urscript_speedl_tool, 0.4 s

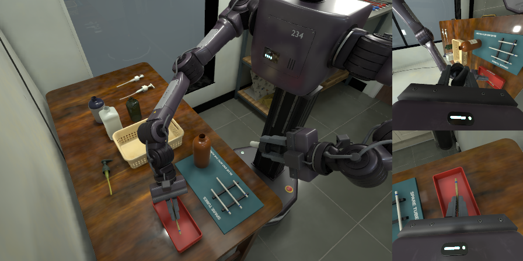R -74 729 306, 19 80 -56, -95 0 -32, 4. L 178 456 370, -60 50 63, 18 85 -50, 32. Base. Camera 774, -1 73 69, 100 1 0

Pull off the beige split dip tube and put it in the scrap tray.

speedl(in_tool([-0.034, -0.003, 0.045, 0.01, 0.02, -0.02]), a=5) # right
rq_move(253) # right
speedl(in_tool([0.001, 0.000, 0.000, 0.00, 0.00, 0.00]), a=5) # left
rq_move(254) # left
set_base([0.000, 0.000, 0.000])
